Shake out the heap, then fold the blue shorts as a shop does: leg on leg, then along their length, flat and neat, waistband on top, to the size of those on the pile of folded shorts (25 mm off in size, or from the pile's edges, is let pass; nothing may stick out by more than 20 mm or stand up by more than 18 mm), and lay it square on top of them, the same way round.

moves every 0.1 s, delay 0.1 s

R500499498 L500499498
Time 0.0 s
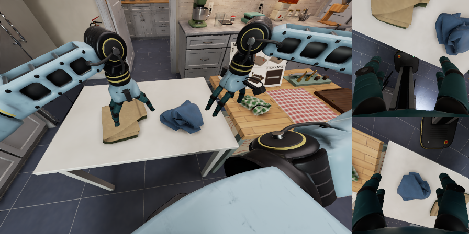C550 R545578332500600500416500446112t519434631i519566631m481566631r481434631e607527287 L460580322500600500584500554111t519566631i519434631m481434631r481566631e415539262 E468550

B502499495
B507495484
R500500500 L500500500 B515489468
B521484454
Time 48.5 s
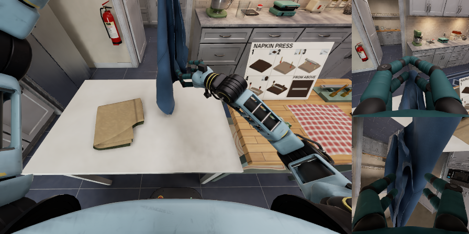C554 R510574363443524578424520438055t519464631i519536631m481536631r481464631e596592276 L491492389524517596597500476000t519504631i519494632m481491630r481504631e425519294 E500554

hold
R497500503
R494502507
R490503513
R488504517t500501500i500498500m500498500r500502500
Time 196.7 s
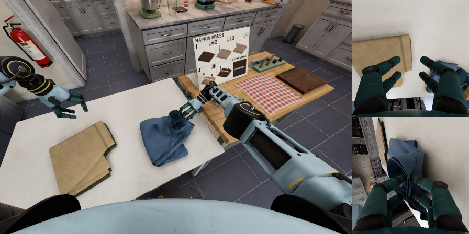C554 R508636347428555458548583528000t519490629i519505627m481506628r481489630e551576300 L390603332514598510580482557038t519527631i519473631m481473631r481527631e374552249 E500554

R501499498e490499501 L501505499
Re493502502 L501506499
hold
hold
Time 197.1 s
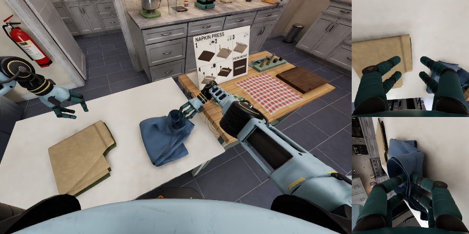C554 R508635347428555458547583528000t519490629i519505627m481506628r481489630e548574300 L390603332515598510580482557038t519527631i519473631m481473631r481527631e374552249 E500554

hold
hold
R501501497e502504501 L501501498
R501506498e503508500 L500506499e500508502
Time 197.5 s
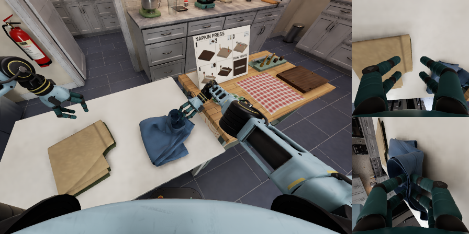C554 R508634347428555458547583528000t519490629i519505627m481506628r481489630e547573300 L390603332514598510580482557038t519527631i519473631m481473631r481527631e374552249 E500554

R501510498e503513500 L501510499e500512502
R501510498e503512500 L501510499e500512502
Re502508500
hold
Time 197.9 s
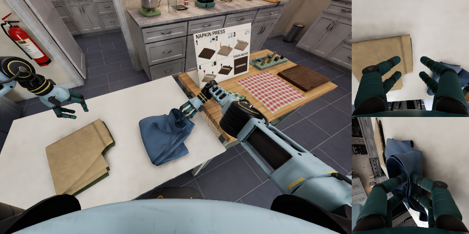C554 R508635347428555458548583528000t519490629i519505627m481506628r481489630e548574300 L390603332514598510580482557038t519527631i519473631m481473631r481527631e374552249 E500554

hold
hold
hold
hold
R501498498
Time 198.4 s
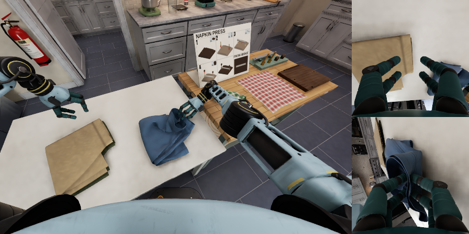C554 R508635347428555458548583528000t519490629i519505627m481506628r481489630e548574300 L390603332514598510580482557038t519527631i519473631m481473631r481527631e374552249 E500554

R502498499501500499500
hold
hold
R501499499501499498500
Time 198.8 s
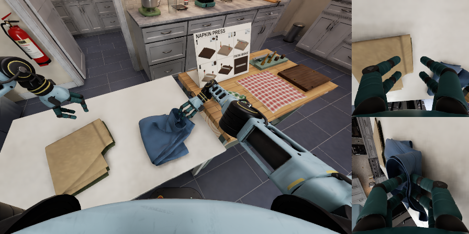C554 R508634348429556458548583529000t519490629i519505627m481506628r481489630e547573300 L390603332514598510580482557038t519527631i519473631m481473631r481527631e374552249 E500554

R502499500501499497500
hold
R502499499501500498500
R502500499501500498500
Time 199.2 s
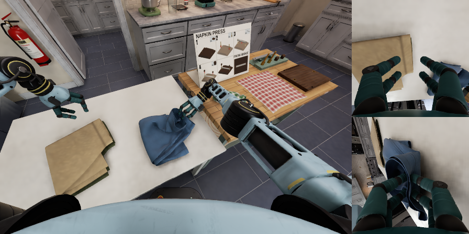C554 R508635348431559458550581530000t519490629i519505627m481506628r481489630e548573300 L390603332514598510580482557038t519527631i519473631m481473631r481527631e374552249 E500554

R502501500502500497500
R502503501502500496500
R503503501503500496500
R503503500502500496500
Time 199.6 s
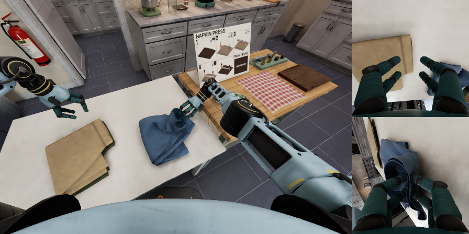C554 R509636349433563459554578532000t519490629i519505627m481506628r481489630e548573300 L390603332514598510580482557038t519527631i519473631m481473631r481527631e374552249 E500554

R502502499502500497500
R501501499
R501500499501500499500
hold
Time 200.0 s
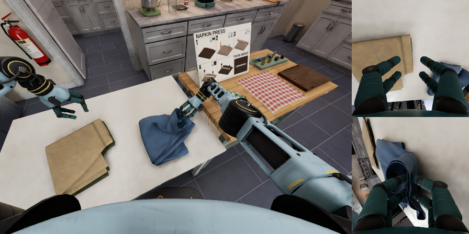C554 R509637350435565460556576533000t519490629i519505627m481506628r481489630e547573300 L390603332515598510580482557038t519527631i519473631m481473631r481527631e374552249 E500554

hold
R501499497
hold
hold
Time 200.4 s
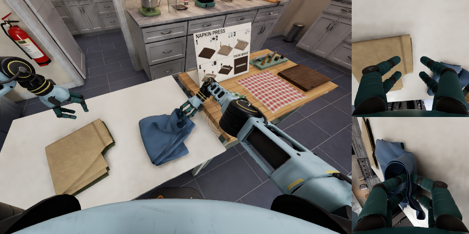C554 R509637350435565461556576533000t519490629i519505627m481506628r481489630e546572300 L390603332514598510580482557038t519527631i519473631m481473631r481527631e374552249 E500554

hold
R501499498
hold
Rt500518491i500476485m500475484r500530481
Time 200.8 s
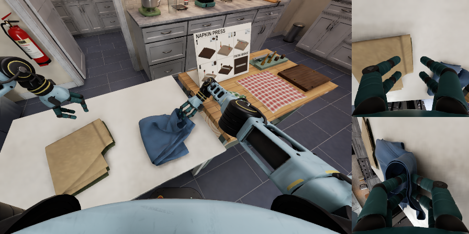C554 R509637350435565461556576533000t519490629i519505627m481506628r481489630e547572300 L390603332514598510580482557038t519527631i519473631m481473631r481527631e374552249 E500554

Rt500506497i500491495m500490495r500515492
Rt500492501i500510502m500510502r500495500
Rt500487502i500517503m500517503r500488501
Rt499486502i500519503m500518503r500486501
Rt500493501i500512502m500512502r500490501
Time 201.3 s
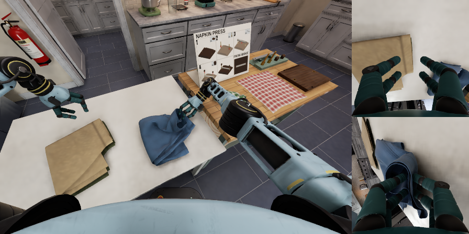C554 R509637350435565461556576533019t519481630i519516630m481516630r481483630e547573300 L390603332515598510580482557038t519527631i519473631m481473631r481527631e374552249 E500554

Ri500505501m500504501r500496501
hold
Ri500499500m500498500r500501500
Rt500504499i500494498m500493498r500507498
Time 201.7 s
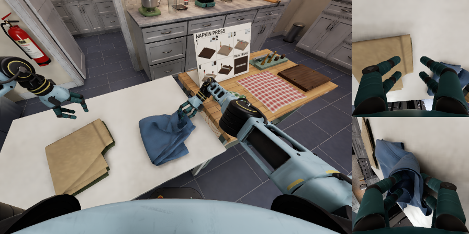C554 R509637350435565461556576533031t519476631i519524631m481524631r481476631e547573300 L390603332514598510580482557038t519527631i519473631m481473631r481527631e374552249 E500554

Rt500505499i500491498m500491497r500509497
Rm500493498r500507498
Ri500497500m500497500r500503500
Ri500500501m500500501r500500501
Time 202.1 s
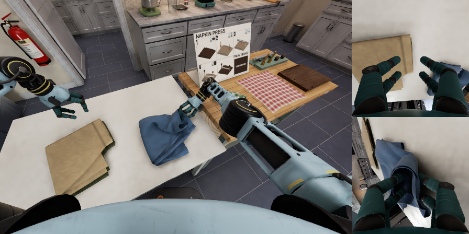C554 R509637350435565461556576533019t519481630i519516629m481516630r481484629e547573300 L390603332514598510580482557038t519527631i519473631m481473631r481527631e374552249 E500554

Rt500500501i500502501r500499501
Rm500501501
Rr500499501
hold
B501499500
B502497500
B502494500
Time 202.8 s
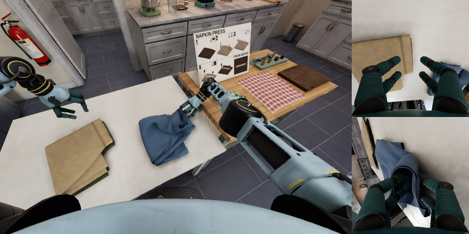C554 R509637350435565461556576533021t519481631i519518630m481518631r481482631e547573300 L390603332515598510580482557038t519527631i519473631m481473631r481527631e374552250 E500554

B503493500
Ri500501501 B504492500
B504492500
B504492500
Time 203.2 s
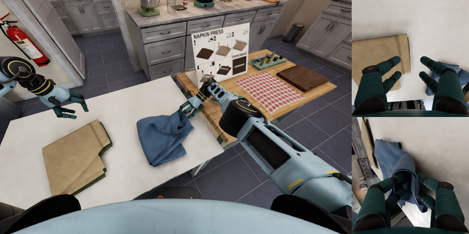C554 R509637350435565461556576533021t519481631i519519631m481518631r481483631e547573300 L390603332514598510580482557038t519527631i519473631m481473631r481527631e374552249 E500554

B503493500
B502495500
B501497500
hold
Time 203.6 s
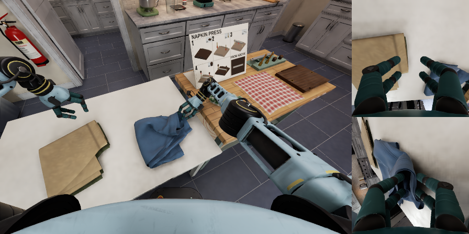C554 R509637350435565461556576533022t519481631i519519631m481518631r481483631e546573300 L390603331514598510580482557038t519527631i519473631m481473631r481527631e373552249 E500554

hold
B501499500
B501497500
B502496500
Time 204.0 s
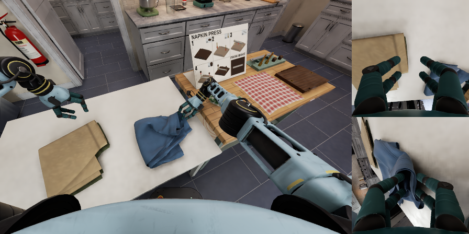C554 R509637350435565461556576533022t519481631i519519631m481518631r481483631e547573300 L390603332515598510580482557038t519527631i519473631m481473631r481527631e374552249 E500554

B502496500
B502496500
B502496500
B502496500
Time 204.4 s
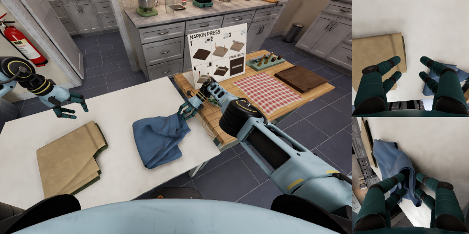C554 R509637350435565461556576533022t519481631i519519631m481518631r481483631e547573300 L390603332514598510580482557038t519527631i519473631m481473631r481527631e374552249 E500554

B502496500
Rt500496500i500504500m500506500r500494500 B502496500
B502496500
hold
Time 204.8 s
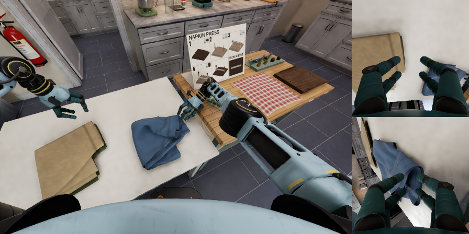C554 R509637350435565461556576533027t519478631i519521631m481521631r481479631e547573300 L390603332514598510580482557038t519527631i519473631m481473631r481527631e374552249 E500554

Rr500498500 B500499500
hold
hold
hold
R501499498
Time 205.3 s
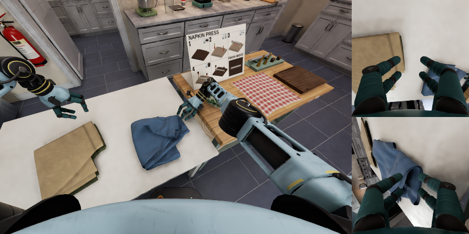C554 R509637350435565461556576533030t519477631i519523631m481523631r481477631e547572300 L390603332515598510580482557038t519527631i519473631m481473631r481527631e374552249 E500554

hold
hold
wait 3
Rm500500501
hold
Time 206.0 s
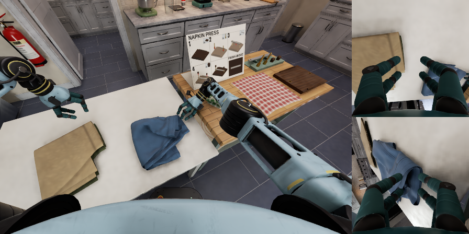C554 R509637350435566461557575533030t519477631i519523631m481524632r481477631e548573300 L390603332515598510580482557038t519527631i519473631m481473631r481527631e374552250 E500554

hold
hold
R501499498500500500500m500499500
hold
Rm500499499
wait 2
R501497497e500498500 L501497499
R501491497e500492500 L501491499e500493502
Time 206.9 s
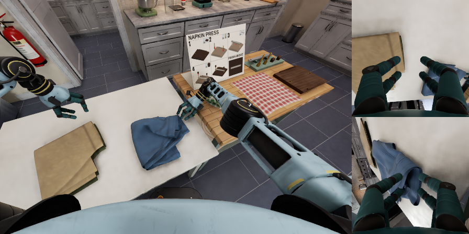C554 R509637351436566461557575533030t519477631i519523631m481522631r481477631e548573300 L390603332515598510580482557038t519527631i519473631m481473631r481527631e374552249 E500554

R501483497m500501500e501485500 L501483499e500485502
R501478497e501480500 L501478499e500479502
R501479497e502481500 L501480498e500480502
R501486497e502488500 L501487499
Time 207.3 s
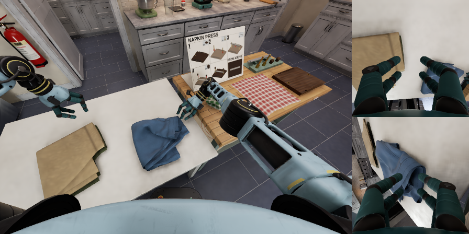C554 R509637350436566461557575533030t519477631i519523631m481523631r481477631e547572300 L390603332514598510580482557038t519527631i519473631m481473631r481527631e374551249 E500554

Re502496500
hold
hold
hold
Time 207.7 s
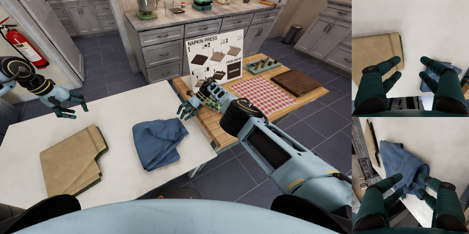C554 R509637350436566461557575533030t519477631i519523631m481523631r481477631e548573300 L390603332515598510580482557038t519527631i519473631m481473631r481527631e374552249 E500554

hold
R501499497 L501499498
R501500498
R501503500501502498500e513505501
R500505502501503496500e522507500
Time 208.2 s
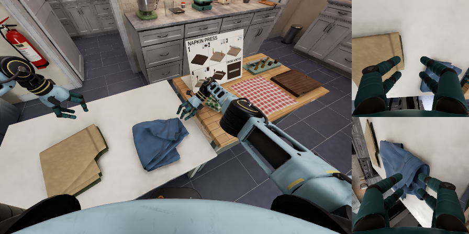C554 R509637351436566461557575533030t519477631i519523631m481523631r481477631e550573300 L390603332515598510580482557038t519527631i519473631m481473631r481527631e374551249 E500554

R499506502502504495500e530509499
R499506500502506495500e537512497
R498503497503507496500e542512495
R497501493503507497500
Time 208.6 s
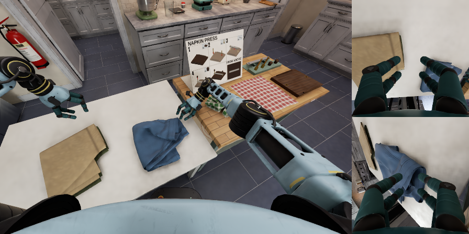C554 R508640352438570465563571531030t519477631i519523631m481523631r481477631e562577299 L390603332515598510580482557038t519527631i519473631m481473631r481527631e374552249 E500554

R496498489503506498500
R496497487502506499500
R497496487502505500500
R498497490
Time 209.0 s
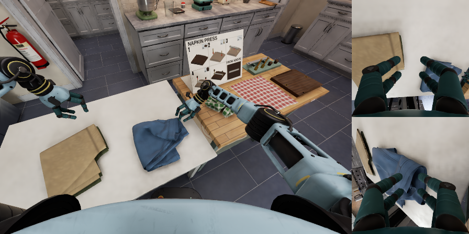C554 R506640349438573473568568528030t519477631i519523631m481523631r481477631e574580297 L390603332515598510580482557038t519527631i519473631m481473631r481527631e374552249 E500554

R500498494
hold
hold
hold
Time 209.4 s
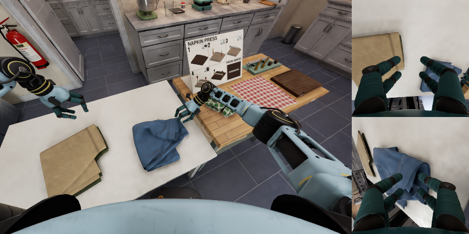C554 R506639347437573474568568528030t519477631i519523631m481523631r481477631e576580296 L390603332515598510580482557038t519527631i519473631m481473631r481527631e374552249 E500554

R502499498
R505499497 B501501502
R508499496500501500500 B502502505
R511499495500502500500 B503503508
R514499494500502500500 B504504510
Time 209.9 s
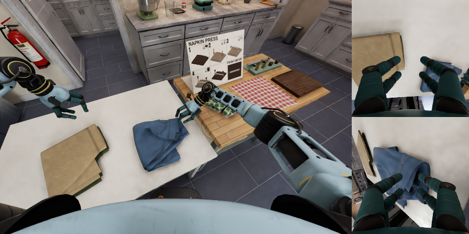C554 R507639347437573475568568527030t519477631i519523631m481523631r481477631e578580296 L390603332514598510580482557038t519527631i519473631m481473631r481527631e373552249 E500554

R519500493500503501500 B504505512
R522500491500503501500 B505505514
R525499489500504500500 B506506516
R528499488500504500500 B507507517
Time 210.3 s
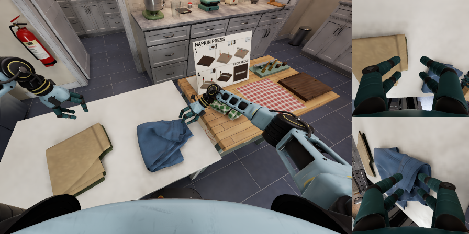C554 R514639344436573477569568525030t519477631i519523631m481523631r481477631e586580293 L390603332515598510580482557038t519527631i519473631m481473631r481527631e373552249 E500554

R530500487499505500500 B507508519
R531500486499505500500 B507508520
R533499484500505500500 B508508522
R535499483500505500500 B508509523
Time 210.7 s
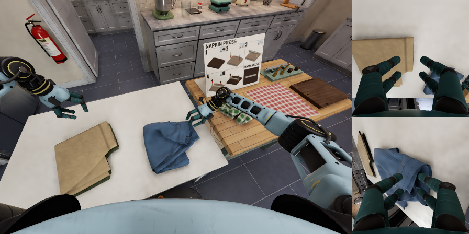C554 R524639340435573481571568521030t519477631i519523631m481523631r481477631e597580286 L390603332515598510580482557038t519527631i519473631m481473631r481527631e373552249 E500554

R536499482500505501500 B508509523
R535500481499505501500 B509509523
R535500480499505501500 B509509524
R535500480499505500500 B509510524
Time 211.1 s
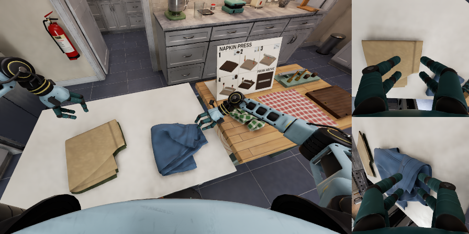C554 R536639335433573486571568516030t519477631i519523631m481523631r481477631e607577278 L390603332515598511580482557038t519527631i519473631m481473631r481527631e373552249 E500554

R534500479500506500500 B509509523
R532499479500506500500 B508509522
R532500479500505500500 B508509522
R530499479499504500500 B508508521
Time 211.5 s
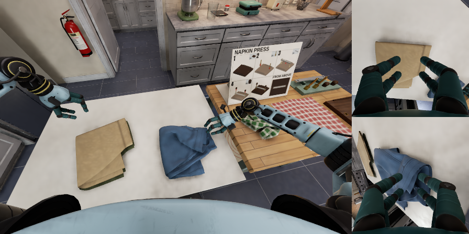C554 R548639328433573491573568511030t519477631i519523631m481523631r481477631e616573267 L390603332515598510580482557038t519527631i519473631m481473631r481527631e373552249 E500554

R528500481499504500500 B507507519
R525500482499504501500 B506507517
R523500483500504501500 B506506516
R520499484500504500500 B505505514
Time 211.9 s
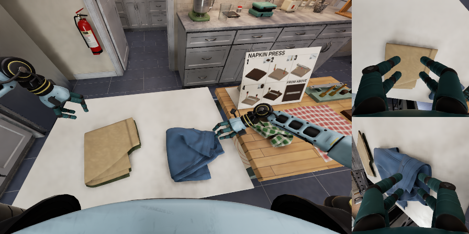C554 R557639321432573494573568507030t519477631i519523631m481523631r481477631e621569259 L390603332515598510580482557038t519527631i519473631m481473631r481527631e373552249 E500554

R517500487500503500500 B504505512
R515500489500502500500 B504504510
R511500491500501500500 B503503508
R508500493500501500500 B502502505
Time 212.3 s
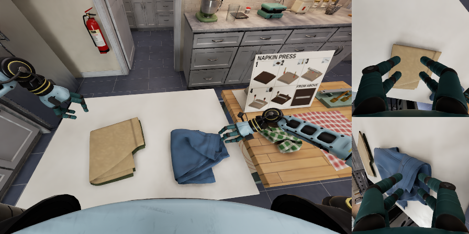C554 R563639318432573497573568504030t519477631i519523631m481523631r481477631e624566254 L390603332515598510580482557038t519527631i519473631m481473631r481527631e373552250 E500554

R505499495 B501501503
hold
hold
hold
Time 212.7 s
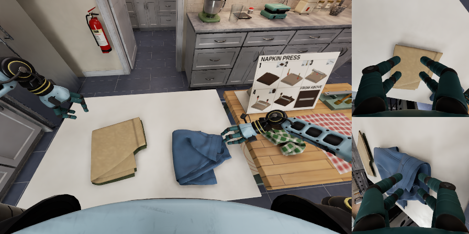C554 R565639316432573497573568503030t519477631i519523631m481523631r481477631e624565253 L390603332514598510580482557038t519527631i519473631m481473631r481527631e373552250 E500554

hold
R499503500t500499500i500501500m500501500r500499500
R498507500t500498500i500502500m500502500r500498500
R497511500
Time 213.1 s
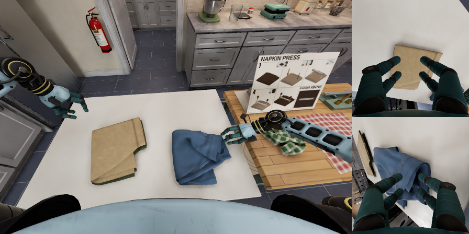C554 R564640316432573497573568503031t519476631i519524631m481524631r481476631e624565253 L390603332514598510580482557038t519527631i519473631m481473631r481527631e373552250 E500554

R495512501t500498500i500502500m500502500r500498500
R493511501500501500500i500502500
R491508501
R488505500
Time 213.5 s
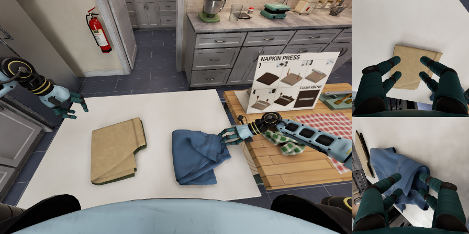C554 R562644317432573497573568503035t519474631i519526631m481526631r481475631e623568255 L390603332514598510580482557038t519527631i519473631m481473631r481527631e373552250 E500554

R486503499
R485502498
R485501498
R485500498
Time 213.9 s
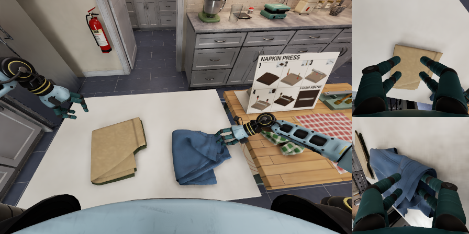C554 R557645317432573497573568503036t519474631i519526631m481526631r481474631e622569256 L390603332514598510580482557038t519527631i519473631m481473631r481527631e373552250 E500554

R485500498
R487500498
R490500498
R494499498
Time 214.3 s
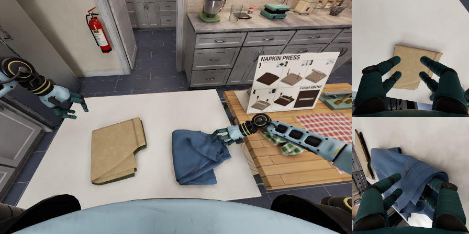C554 R552645316432573497573568503036t519474631i519526631m481526631r481474631e621571257 L390603332514598510580482557038t519527631i519473631m481473631r481527631e373552250 E500554

hold
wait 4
R500500500
R499500500
hold
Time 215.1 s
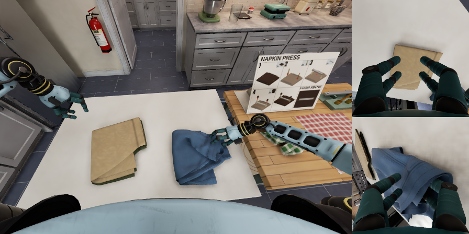C554 R551645316432573497573568503036t519474631i519526631m481526631r481474631e621571257 L390603332514598510580482557038t519527631i519473631m481473631r481527631e373552250 E500554

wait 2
Rt500504500i500495500m500495500r500505500
hold
Rt500504500i500495500m500495500r500505500
Ri500496499m500497499r500504499
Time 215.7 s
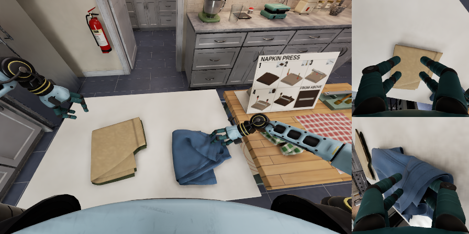C554 R551645317432573497573568503029t519478631i519522631m481522631r481478631e621571257 L390603332514598510580482557038t519527631i519473631m481473631r481527631e373552250 E500554

Rt500508498i500487496m500488496r500512496
Rt500502500i500495499m500496499r500504499
Rt500506498i500489497m500490497r500510497
Rt500502501i500500502m500500502r500500502
